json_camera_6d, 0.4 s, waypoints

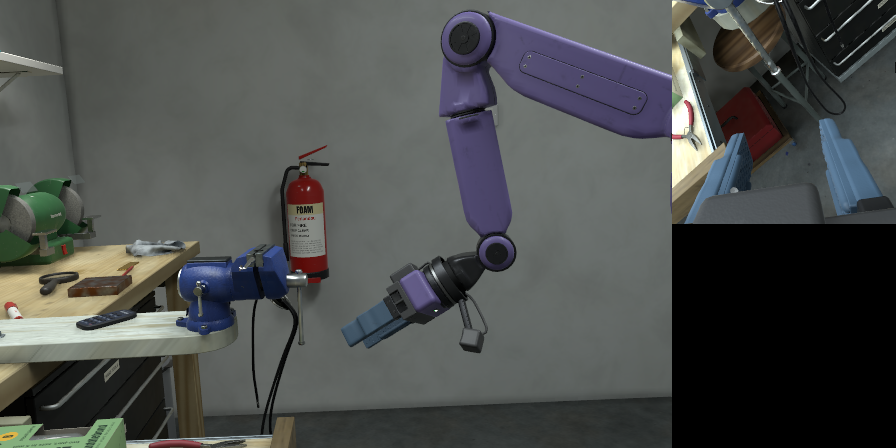R 36 154 824, -80 55 23, 40 22 89, 54. Camera 1135, -5 -99 -14
{"arm": {"position": [0.036, 0.154, 0.824], "rotation": [-0.441, -0.806, 0.395, 0.403, 0.215, 0.890], "gripper": 0.054}}

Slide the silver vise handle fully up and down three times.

{"arm": {"position": [0.033, 0.177, 0.853], "rotation": [-0.211, -0.972, 0.105, 0.195, 0.064, 0.979], "gripper": 0.054}}
